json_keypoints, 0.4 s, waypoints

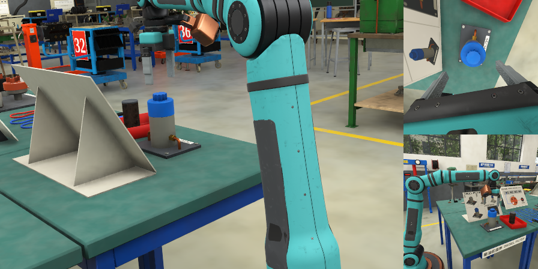R 691 -193 210, 0 0 -100, 39 -92 0, 110. Base. Camera -379 616 423, 72 -64 -28, -67 -74 -6
{"arm": {"points": [691.5, -193.3, 330.1, 665.9, -133.1, 210.4, 716.1, -253.0, 209.8]}, "base": [0.0, 0.0, 0.000]}

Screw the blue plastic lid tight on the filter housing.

{"arm": {"points": [649.9, -180.5, 376.6, 623.8, -120.3, 256.9, 674.5, -240.0, 256.2]}}
